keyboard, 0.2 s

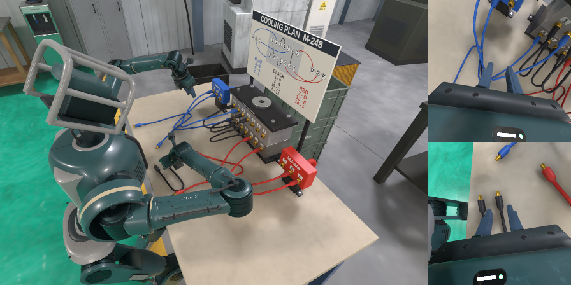R -192 761 717, -39 79 48, 78 0 62, 31. L -109 599 1029, 27 92 29, 71 1 -70, 28. Base. Camera 808, 0 67 75, 100 -1 0

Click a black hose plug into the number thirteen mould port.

R> a10 f15 w12
